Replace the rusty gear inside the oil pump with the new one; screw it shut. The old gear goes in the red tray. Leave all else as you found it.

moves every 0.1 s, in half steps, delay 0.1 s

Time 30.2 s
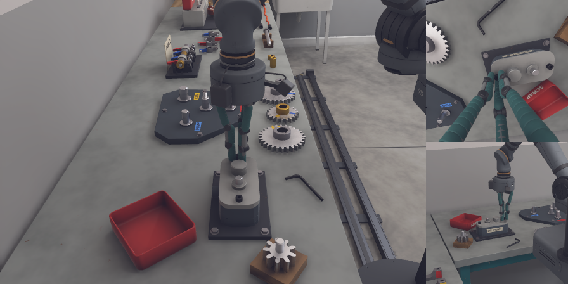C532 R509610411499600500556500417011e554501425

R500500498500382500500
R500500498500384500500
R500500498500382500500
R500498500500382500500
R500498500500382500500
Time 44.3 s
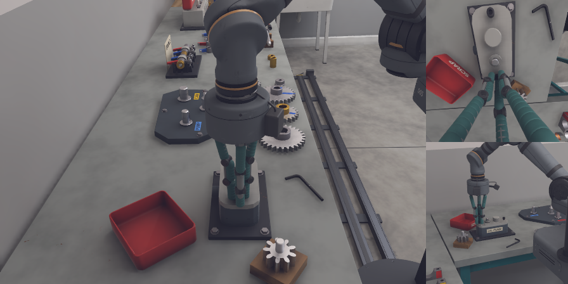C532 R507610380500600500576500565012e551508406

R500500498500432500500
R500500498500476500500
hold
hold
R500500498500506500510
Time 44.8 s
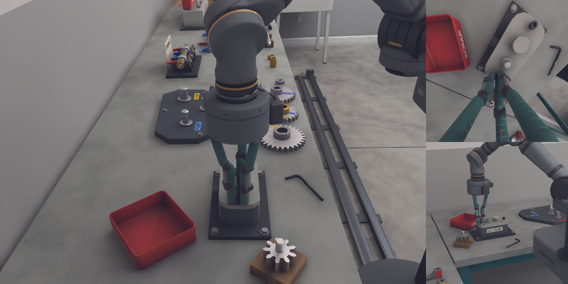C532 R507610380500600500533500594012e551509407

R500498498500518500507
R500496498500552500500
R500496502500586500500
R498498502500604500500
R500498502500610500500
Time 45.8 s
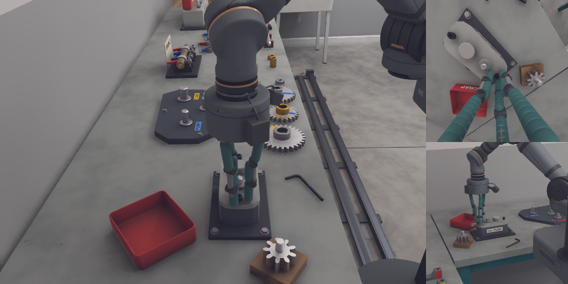C532 R507609380500600500598500480019e552507405

R500500500500612500500
R500500500500612500500
R500500500500614500500
R500500500500612500500e500500500
R500500500500612500500
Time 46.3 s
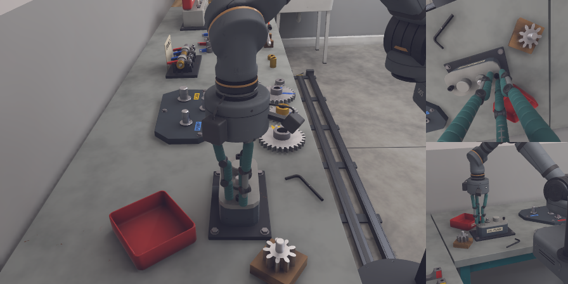C532 R507609380500600500529500404019e552506403

R500500502500612500500
R500500498500612500500
R500500498500612500500
R500500500500614500500
R500500502500614500500
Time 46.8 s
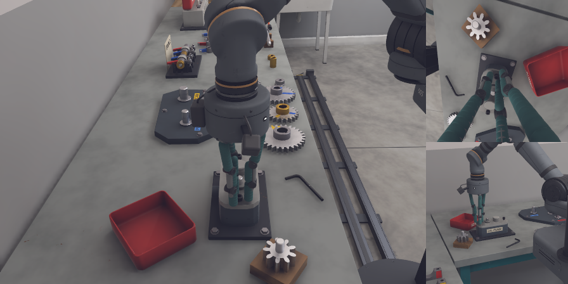C532 R507609380500600500430500429019e552506402

R500500500500612500500
R500500500502614500500
R500500500502612500500
R500502500500612500500
R500504500500610500500
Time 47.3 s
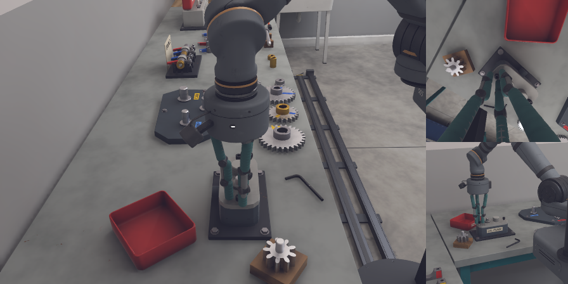C532 R507609380500600500404500528019e553505400

R500504500502596500500
R500504498502576500500
R500504500500542500500
R500502500500514500500
R500500502500502500500
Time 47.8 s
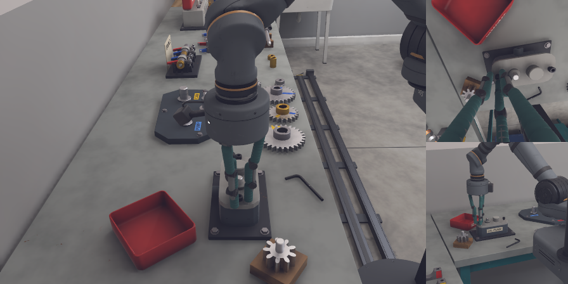C532 R507610380500600500451500587019e554506398

hold
R500500500500498500481
R500500500500490500500
R500500500500474500500
R498500500500438500500
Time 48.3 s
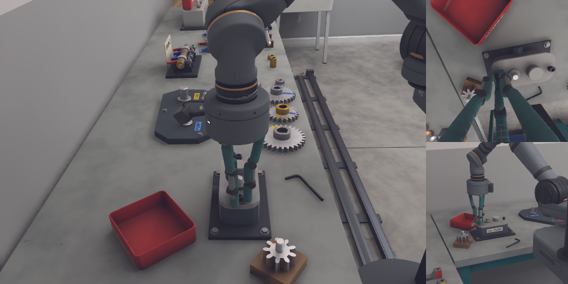C532 R507610380500600500450500586013e554506398

R498500500500402500500
R498500500500384500500
R498500500500382500500
R498500500498384500500
R498500500498384500500
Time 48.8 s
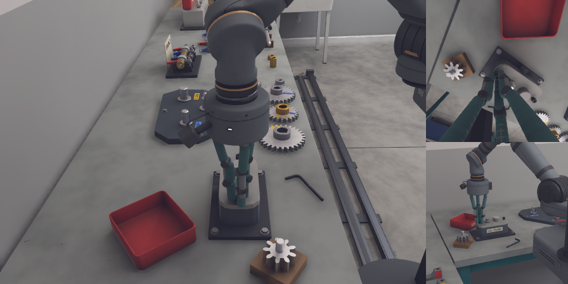C532 R507610380500600501401500517012e553506399

R498500500498382502500
R498500500500382502500
R498500498500384500500
R498500500500382500500
R498500500498382500500
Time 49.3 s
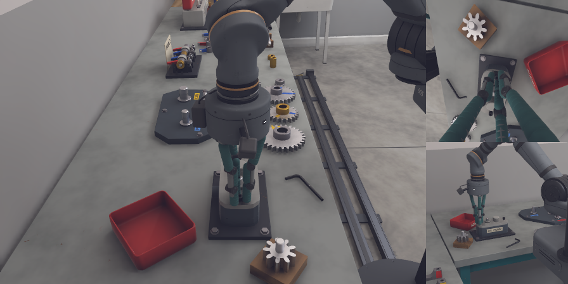C532 R507610380500600500441500419012e552506402

R498500500500384500500
R498500498500384500500
R498500498500382500500
R498500498500384500500
R498500500500384500500
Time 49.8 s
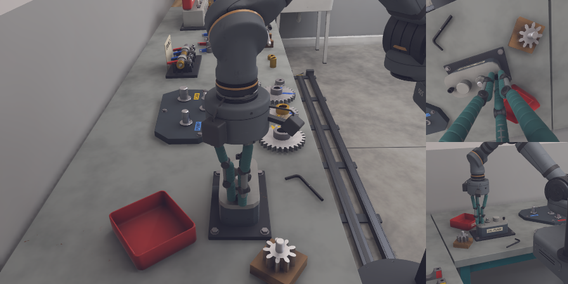C532 R507610380500600500548500412012e552507404

R498500500500382500500
R500500498500384500500
R500500498500384500500
R500500498500382500500
R500500498500382500500
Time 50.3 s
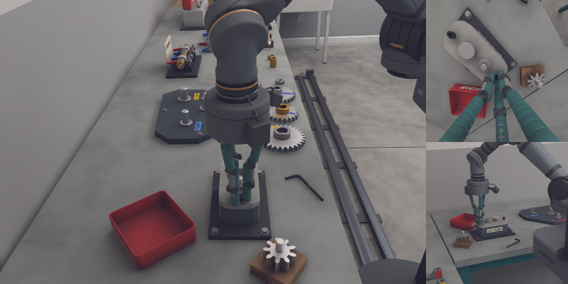C532 R507610380500600500600500503011e551508405

R500500500500384500500
R500500500500384500500
R500500498500392500500
R500500498500432500500
hold
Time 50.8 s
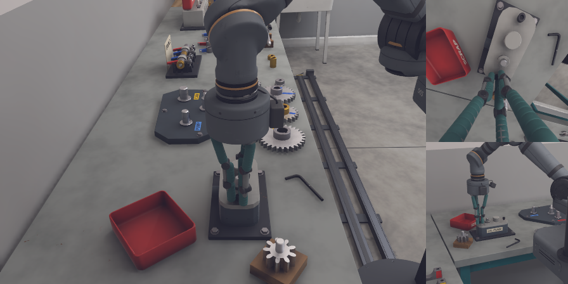C532 R507610380500600500543500590011e551509407

hold
hold
R500498500500506500510
R500498500500518500507
R500496498500552500500
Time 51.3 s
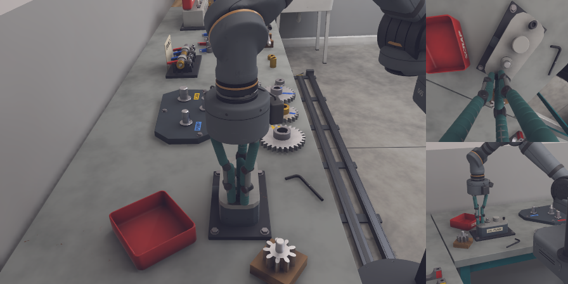C532 R507610380500600500534500594012e551509407

R500496500500584500500
R500498500500602500500
R498498502500610500500
R500498500500612500500
R500500500500614500500
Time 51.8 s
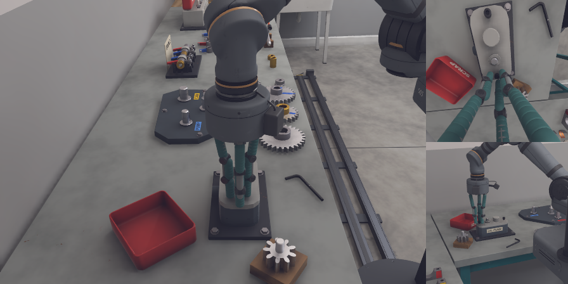C532 R507609380500600500590500543019e552508406

R500500500500612500500
R500500500500612500500
R500500500500612500500
R500500500500614500500
R500500500500612500500
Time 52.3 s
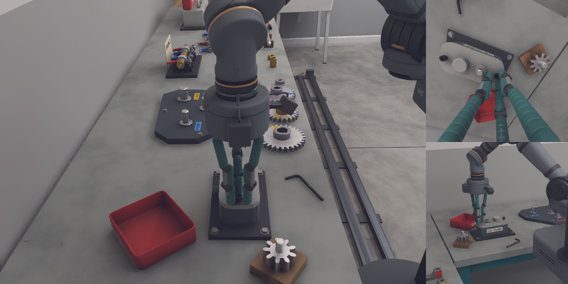C532 R507609380500600500581500441019e552507405

R500500500500612500500
R500500500500612500500
R500500500500614500500
R500500500500612500500
R500500500500612500500
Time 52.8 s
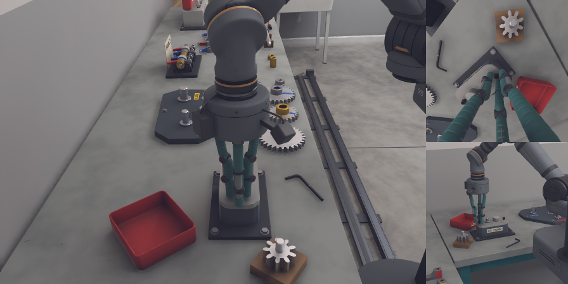C532 R507609380500600500486500401019e552506403

R500500500502614500500
R500500500502614500500
R498500500500612500500
R498500500500612500500
R500500500502612500500
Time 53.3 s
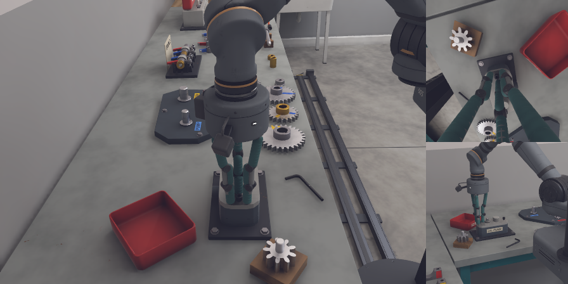C532 R507609380500600500406500465019e553505401

R500500500502612500500
R500502500500612500500
R500504500500610500500
R500504500502596500500
R500504498502576500500
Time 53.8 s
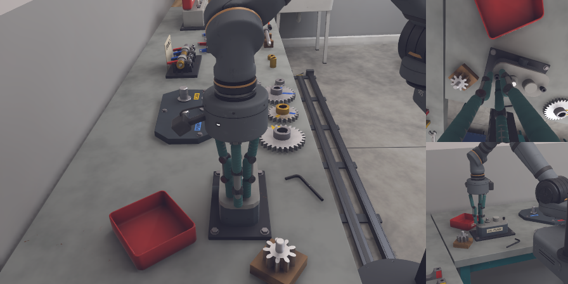C532 R507610380501600500424501565019e553506398

R500504500500544500500
hold
hold
R502500500
R502500498502498500481
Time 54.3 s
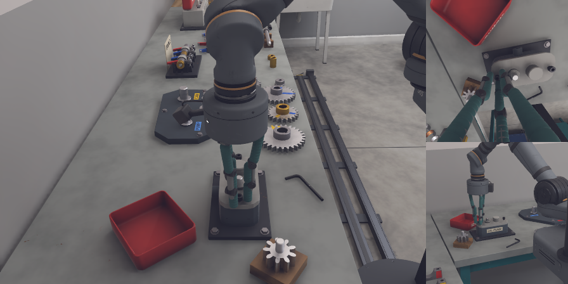C532 R507610380500600500452500588019e554506397

R500500498500490500500
R500500500500474500500
R500500502500438500500
R498500500500402502500e494498516
R498500500500386500500
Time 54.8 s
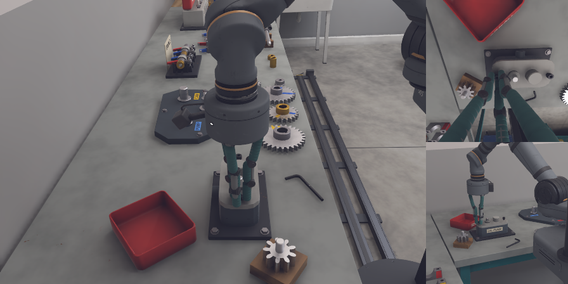C532 R507610380500600500432500574012e554506397

R498500500498384500500
R498500500498384500500
R498500500500382502500
R498500500500382502500
R498500500500384500500
